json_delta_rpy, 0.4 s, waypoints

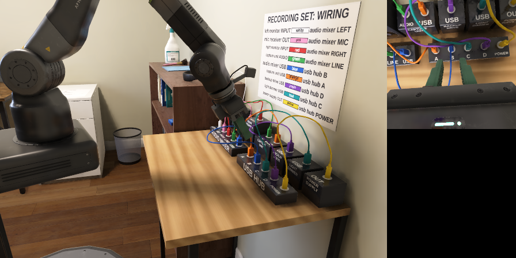R 525 -322 893, 48 -16 -86, -32 -95 0, 30. Base. Camera 19 -835 1153, 52 79 -34, 84 -55 0

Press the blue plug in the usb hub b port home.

{"arm": {"position": {"x": 31.0, "y": -10.0, "z": -58.3}, "rotation": {"roll": 0.0, "pitch": -0.6, "yaw": 1.2}, "grip": 0.22}, "base": {"forward": -0.1, "left": -0.2, "turn_left": 0.0}}
